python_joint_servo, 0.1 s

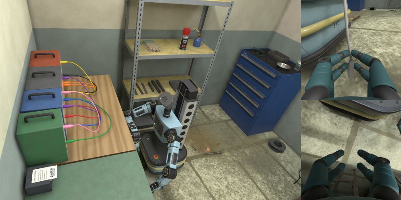R joints 70 7 -82 101 71 -99 -17, 356 59 332, 0 0 -100, -30 95 0, 30, tips 19 -23 131, 19 23 131, -19 23 131, -19 -23 131. L joints 40 55 -104 70 119 -87 -70, 131 323 107, -85 -36 -39, -37 93 -5, 1, tips 19 7 130, 19 -10 130, -19 -14 131, -19 14 131. Torso joints 116. Base. Camera 854 1252 1916, -35 -72 -60, -93 35 13
right.servo_j([1.224, 0.129, -1.423, 1.762, 1.243, -1.728, -0.292])
right.gripper.move(0.030)
right.move_thumb(0.019, -0.023, 0.131)
right.move_index(0.019, 0.023, 0.131)
right.move_middle(-0.019, 0.023, 0.131)
right.move_ring(-0.019, -0.023, 0.131)
left.servo_j([0.701, 0.962, -1.822, 1.213, 2.080, -1.513, -1.228])
left.gripper.move(0.001)
left.move_thumb(0.019, 0.007, 0.130)
left.move_index(0.019, -0.010, 0.130)
left.move_middle(-0.019, -0.014, 0.131)
left.move_ring(-0.019, 0.014, 0.131)
torso.move(0.116)
base.move(0.000, 0.000, 0.000)

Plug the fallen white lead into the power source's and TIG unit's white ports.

left.servo_j([0.779, 1.032, -1.866, 1.322, 2.073, -1.472, -1.193])
left.gripper.move(0.000)
left.move_thumb(0.019, -0.018, 0.113)
left.move_index(0.019, 0.026, 0.103)
left.move_middle(-0.019, 0.026, 0.102)
left.move_ring(-0.019, -0.027, 0.102)
